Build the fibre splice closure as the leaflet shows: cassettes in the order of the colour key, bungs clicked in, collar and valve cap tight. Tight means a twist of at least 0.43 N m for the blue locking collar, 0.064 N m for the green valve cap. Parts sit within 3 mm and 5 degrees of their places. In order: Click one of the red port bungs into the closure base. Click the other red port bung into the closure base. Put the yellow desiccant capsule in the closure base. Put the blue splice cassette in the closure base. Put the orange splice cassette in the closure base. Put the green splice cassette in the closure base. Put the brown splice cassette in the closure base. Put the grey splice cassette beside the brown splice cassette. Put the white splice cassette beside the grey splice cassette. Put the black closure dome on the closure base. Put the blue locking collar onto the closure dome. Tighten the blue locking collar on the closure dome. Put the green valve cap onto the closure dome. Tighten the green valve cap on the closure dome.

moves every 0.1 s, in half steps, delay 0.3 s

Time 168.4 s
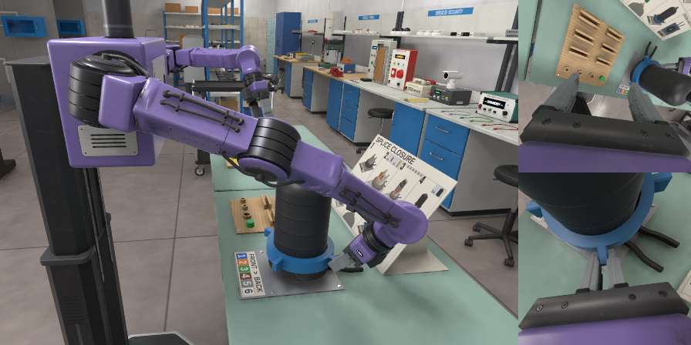C523 R547635424452579539563500578014e503548387 L505574533526591468535461415080e417527590

hold
hold
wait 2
Re497506495
hold
Re493514489
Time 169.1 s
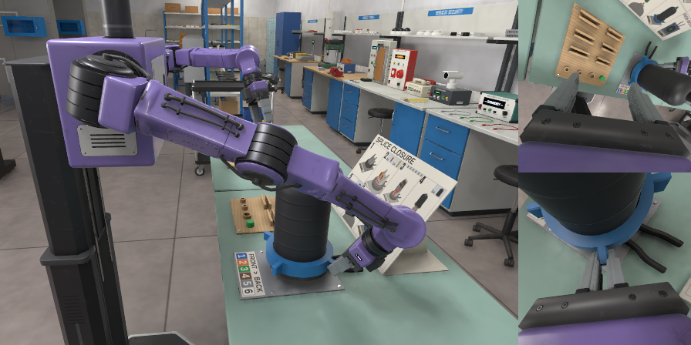C523 R547637424452579539563500578014e502551390 L505574533526591468535460415080e417527590

hold
R494504492500510500500e491510454
R484504482500526500500
R470504470500548500500
R455504460500566500500
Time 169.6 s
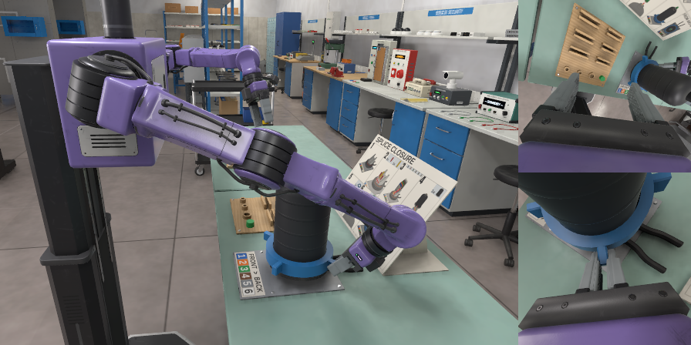C523 R547637424453579539564500577014e501553387 L505574533526591468535460415080e417527591

R442504460502578501500
R434504464500582503500
R431504474500584503500
R427504481500584503500
R430504491500582503500
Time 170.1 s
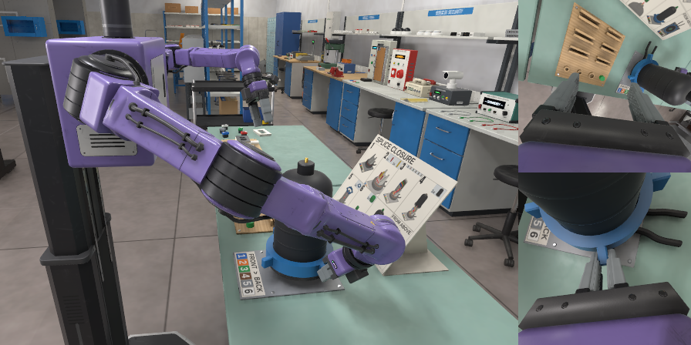C523 R538637417476580556592500539014e488549353 L505574533526591468535460415080e417527590

R433504499502576501500
R439506504502570501500
R448504509502560501500
R456504513502552501500e467496480
R460504514502546501500
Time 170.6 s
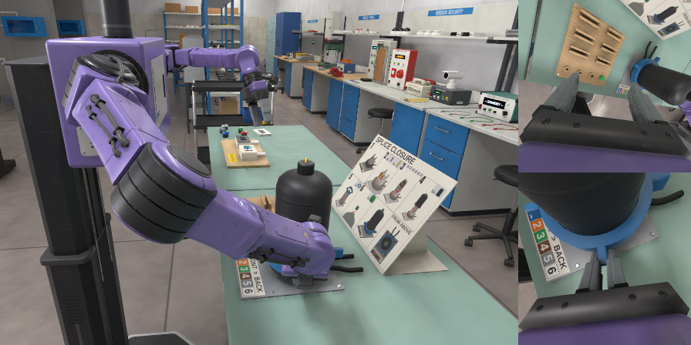C523 R525637415509580560599500486014e473544336 L505574533526591468535460415080e417527591

R462504518502546501500
R461506522502548501500
R460506527502552501500
R462506531502556501500
R460506539502566501500
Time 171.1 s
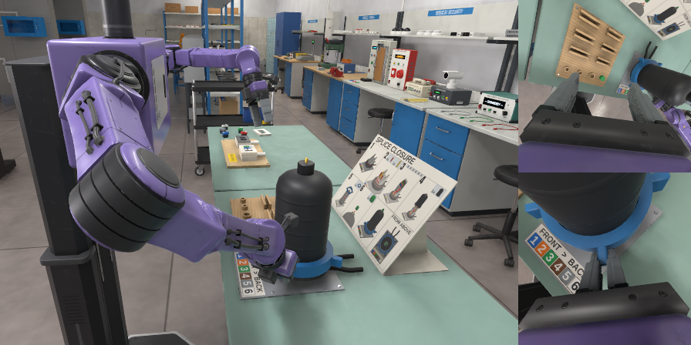C523 R515637418531579552586500450014e464544331 L505574533526591468535460415080e417527591

R459506549502576501500
R464506559502582501500
R471504564502586501500e526620588
R480504569502586501500
R490504572502586501500
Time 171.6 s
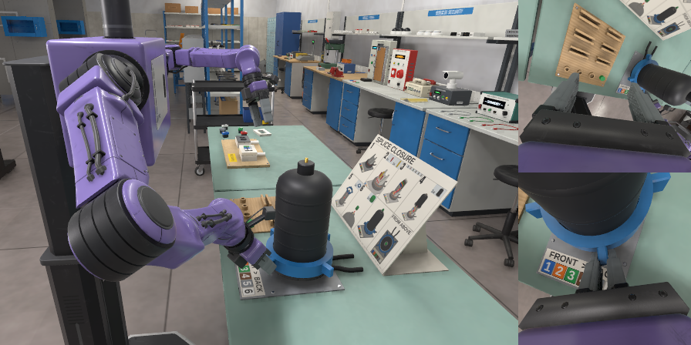C523 R507637427552579533554500416014e461555334 L505574533526591468535460415080e418527590

R499504574502586501500
R509504574502586501500e540578660
R518506572503586500500e537556663
R526506568503586500500e535534661
R537506565503586500500e536512654
